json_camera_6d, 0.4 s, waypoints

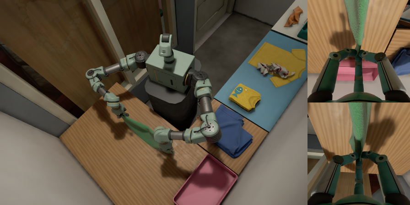R -251 83 1434, 5 38 92, -91 40 -11, 3, tips 0 -7 146, 10 7 145, -7 5 147. L 102 304 1257, 27 51 81, 20 -86 48, 0, tips 0 7 145, 11 -7 144, -3 -2 146. Base. Camera 2204, -16 -45 -88
{"right": {"position": [-0.251, 0.083, 1.434], "rotation": [0.411, 0.837, -0.363, -0.910, 0.398, -0.115], "gripper": 0.003, "thumb": [0.000, -0.007, 0.146], "index": [0.010, 0.007, 0.145], "middle": [-0.007, 0.005, 0.147]}, "left": {"position": [0.102, 0.304, 1.257], "rotation": [-0.943, -0.036, 0.332, 0.200, -0.856, 0.476], "gripper": 0.000, "thumb": [0.000, 0.007, 0.145], "index": [0.011, -0.007, 0.144], "middle": [-0.003, -0.002, 0.146]}, "base": [0.000, 0.000, 0.000]}

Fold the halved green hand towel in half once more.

{"right": {"position": [-0.251, 0.083, 1.434], "rotation": [0.411, 0.837, -0.363, -0.911, 0.397, -0.115], "gripper": 0.032, "thumb": [0.000, 0.019, 0.127], "index": [-0.020, -0.012, 0.119], "middle": [0.027, -0.015, 0.116]}, "left": {"position": [0.102, 0.304, 1.257], "rotation": [-0.943, -0.036, 0.331, 0.200, -0.856, 0.476], "gripper": 0.029, "thumb": [0.000, -0.016, 0.128], "index": [-0.017, 0.010, 0.122], "middle": [0.028, 0.017, 0.116]}, "base": [0.000, 0.000, 0.000]}
